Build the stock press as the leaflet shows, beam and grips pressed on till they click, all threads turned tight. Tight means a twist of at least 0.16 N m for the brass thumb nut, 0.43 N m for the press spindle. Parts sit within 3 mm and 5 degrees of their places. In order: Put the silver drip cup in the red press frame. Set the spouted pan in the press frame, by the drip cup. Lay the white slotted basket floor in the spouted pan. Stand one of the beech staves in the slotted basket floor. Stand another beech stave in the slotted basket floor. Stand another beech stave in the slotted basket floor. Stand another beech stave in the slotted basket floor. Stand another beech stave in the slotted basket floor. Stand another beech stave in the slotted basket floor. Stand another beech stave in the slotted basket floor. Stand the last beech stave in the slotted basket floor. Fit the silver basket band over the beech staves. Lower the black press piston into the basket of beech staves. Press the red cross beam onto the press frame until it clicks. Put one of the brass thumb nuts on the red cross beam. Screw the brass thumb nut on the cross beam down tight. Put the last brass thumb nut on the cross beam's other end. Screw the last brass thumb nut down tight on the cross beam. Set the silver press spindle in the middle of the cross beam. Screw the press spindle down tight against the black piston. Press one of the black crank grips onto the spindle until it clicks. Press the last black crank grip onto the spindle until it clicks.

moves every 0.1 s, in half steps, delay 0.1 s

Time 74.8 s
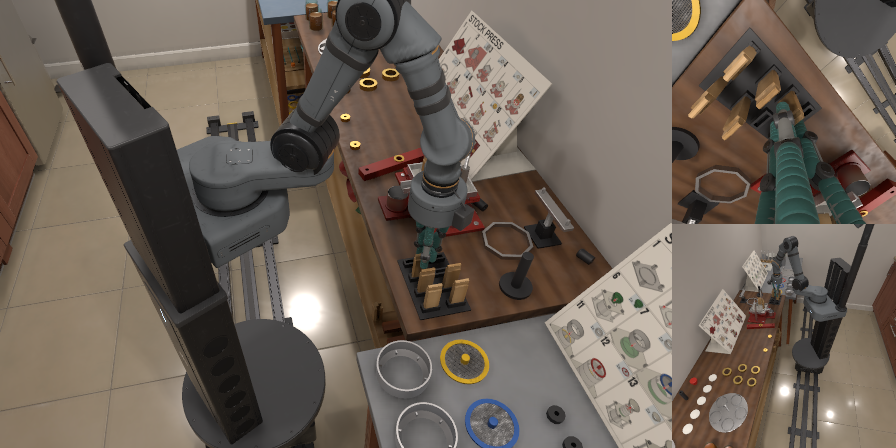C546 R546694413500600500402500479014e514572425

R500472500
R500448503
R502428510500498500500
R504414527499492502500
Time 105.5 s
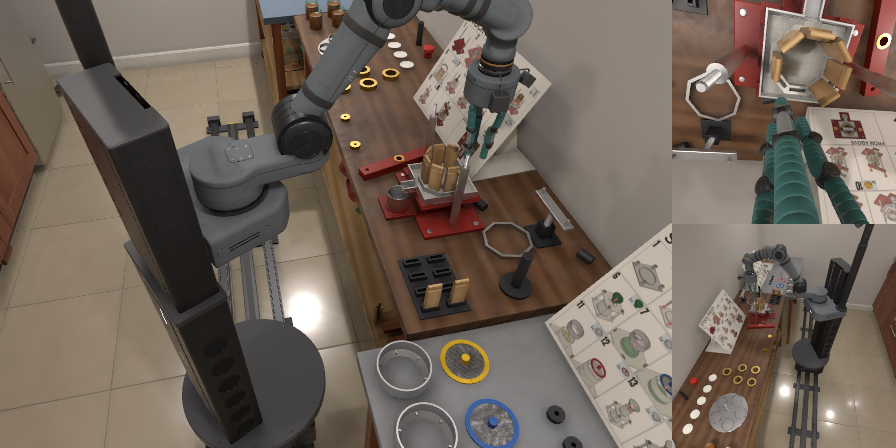C546 R579669467500600500410500544026e523577455

R521514393500472500500
R503514390498472499500
R487516390498472499500
R476514394500472500500
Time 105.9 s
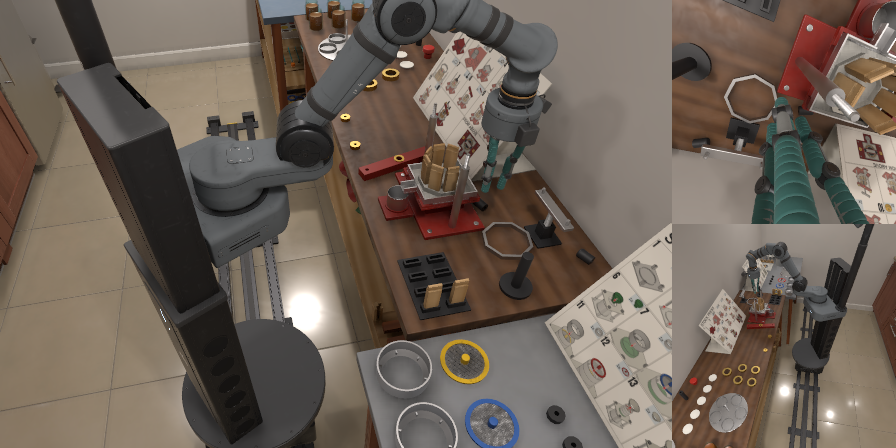C546 R582672444500600500403500524026e527578443

R468514395500472500500
R461516397500472500500
R457516399500472500500
R454516399499472502500
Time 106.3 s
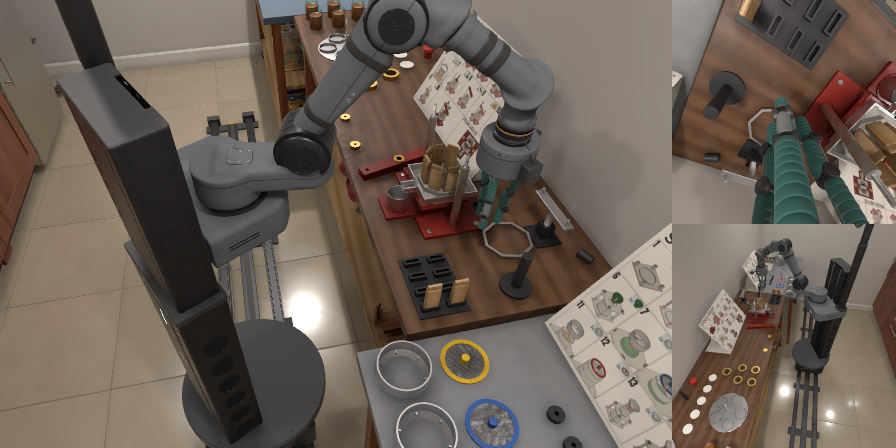C546 R575675421500600501400500503026e523576430

R454520402499474502500
R458526410500476500500
R465530424500480500500
R477530450499486502500
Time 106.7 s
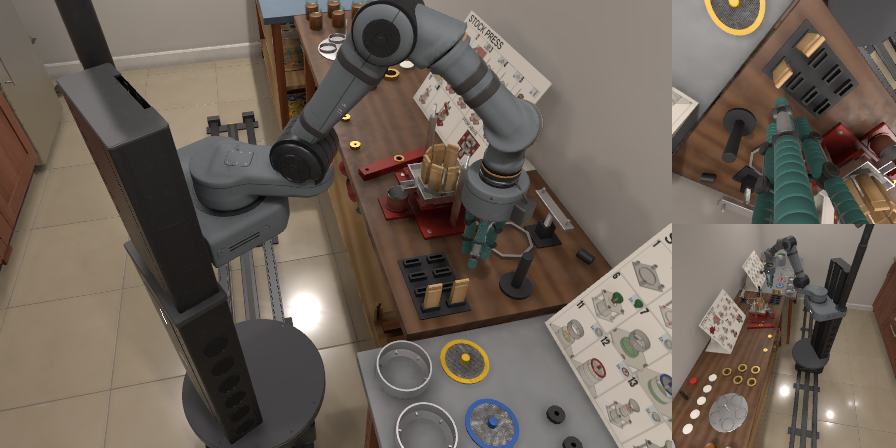C546 R565680401500600501401500484026e519574417

R488526477
R497514495498498499500
hold
hold
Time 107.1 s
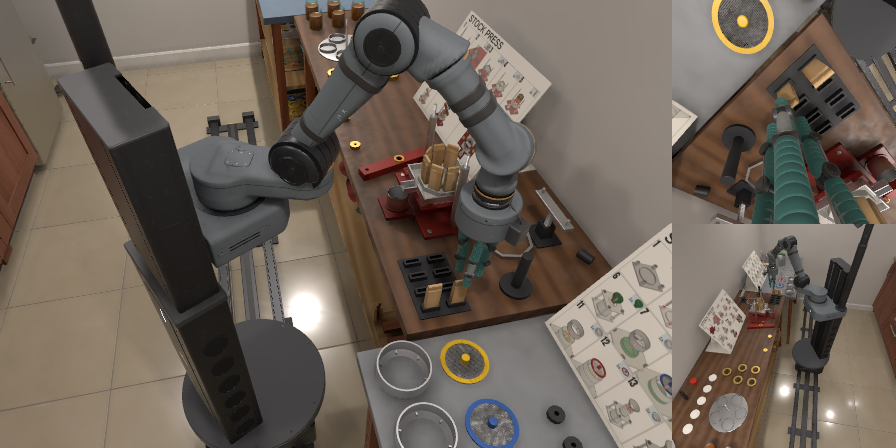C546 R563685396500600500402500480026e520575413

hold
hold
hold
R500508500
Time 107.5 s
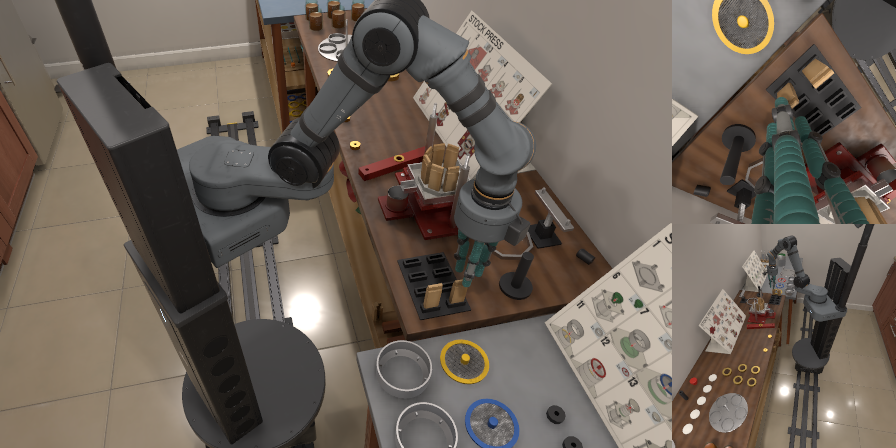C546 R563685396500600500402500480026e520575413

R500518500
R500532500
R502540501
R502534501
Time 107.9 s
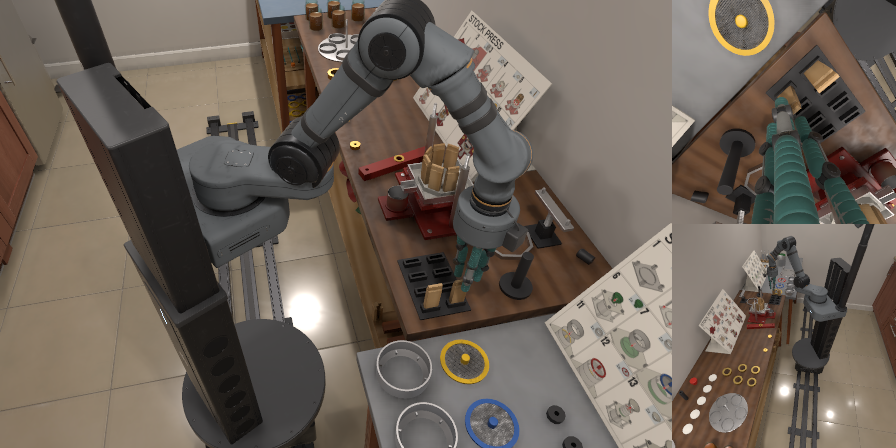C546 R563690396500600500402500480026e522576412

R500522500
R500512500
R500504500500500500474
R500498500
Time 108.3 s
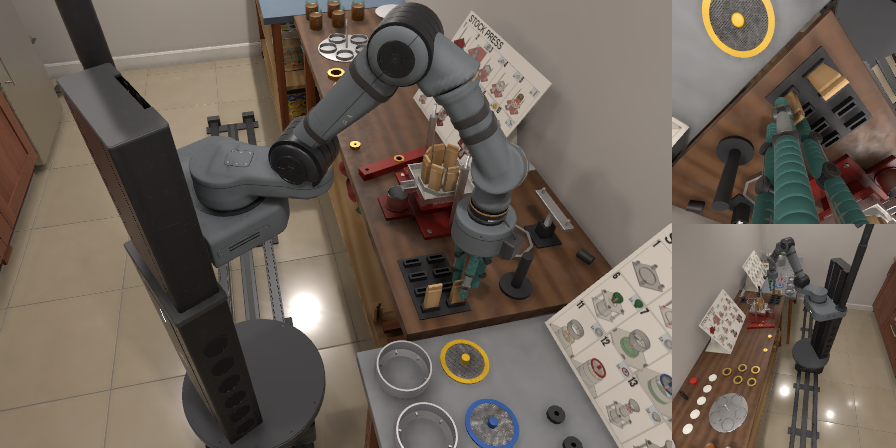C546 R563694396500600500402500480026e525579411

hold
R500498500
hold
hold
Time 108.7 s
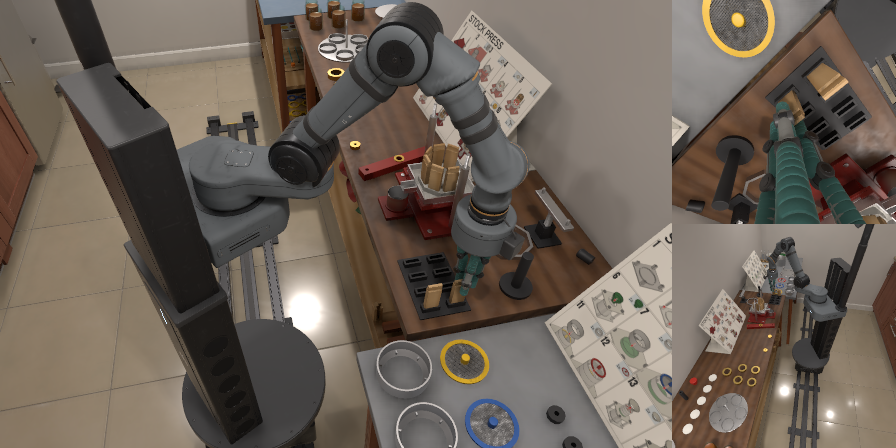C546 R563694396500600500402500480015e525578411

hold
hold
R500498500
R500488500
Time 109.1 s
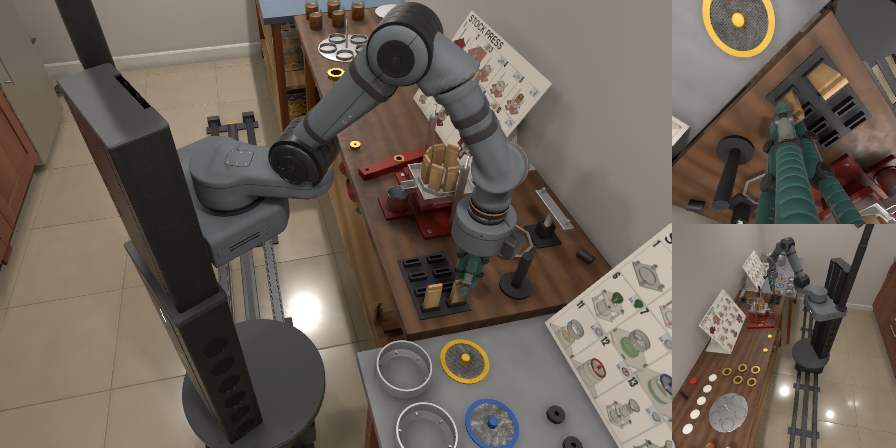C546 R563694396500600500402500480014e525578411

R502474501
R511466512499496502500
R522464526499492502500
R543466549499484502500
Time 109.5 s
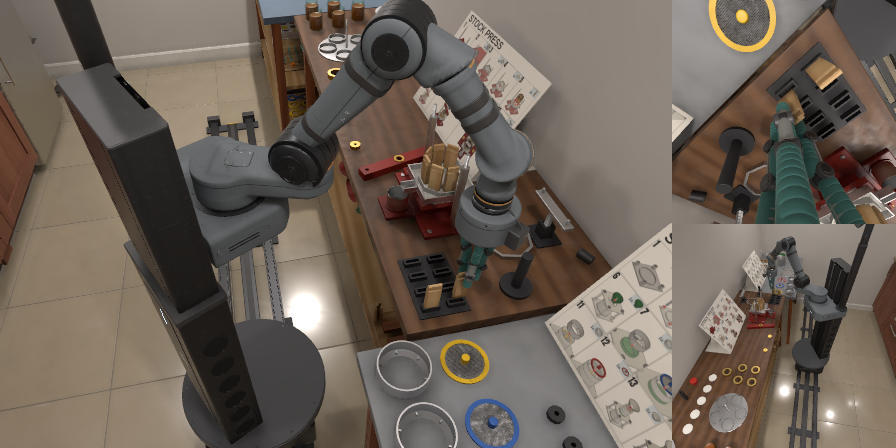C546 R565688397500600500402500478014e523577413

R560468566499478502500
R569474576497474503500
R573476579496472502500
R573478581497472500500
